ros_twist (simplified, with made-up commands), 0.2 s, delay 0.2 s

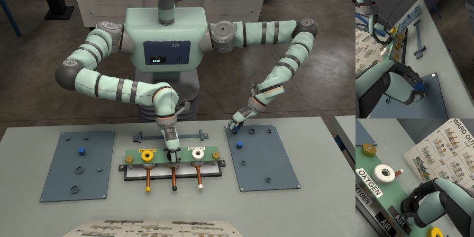R 544 3 77, 0 0 -100, 99 14 0, 32, tips 13 16 104, 20 61 105, 5 62 104. L 410 256 33, 0 0 -100, -43 90 0, 14, tips 13 -26 104, 21 -52 105, 5 -54 105. Base. Camera 988 -31 771, -65 7 -75, 7 100 2

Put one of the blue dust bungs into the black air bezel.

right_twist: {linear: {x: 0.000, y: 0.000, z: 0.000}, angular: {x: 0.00, y: 0.00, z: 0.00}}
right_gripper: {position: 0.033}
right_thumb: {thumb_x: -0.010, thumb_y: -0.116, thumb_z: 0.030}
right_index: {index_x: 0.006, index_y: 0.060, index_z: 0.010}
right_middle: {middle_x: 0.000, middle_y: 0.061, middle_z: 0.015}
left_twist: {linear: {x: 0.000, y: 0.000, z: 0.000}, angular: {x: 0.00, y: 0.00, z: 0.00}}
left_gripper: {position: 0.000}
left_thumb: {thumb_x: 0.000, thumb_y: 0.000, thumb_z: 0.000}
left_index: {index_x: 0.000, index_y: 0.000, index_z: 0.000}
left_middle: {middle_x: 0.000, middle_y: 0.000, middle_z: 0.000}
cmd_vel: {linear: {x: 0.000, y: 0.000}, angular: {z: 0.00}}
